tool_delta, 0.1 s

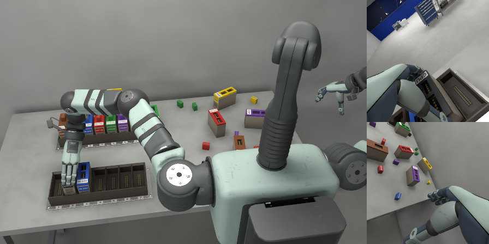R 517 801 1042, 0 100 0, -61 0 79, 81, tips 13 -10 103, 18 89 104, 3 90 105, -11 90 102. L -393 920 838, -24 97 -6, -14 2 99, 81, tips 12 16 101, 17 -93 102, 3 -92 104, -10 -93 100. Base. Camera 1873, 0 64 77, 100 0 0

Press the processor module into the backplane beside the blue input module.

R500500500 L500500500t497479504i500520505m500512501r500506502 B500500500
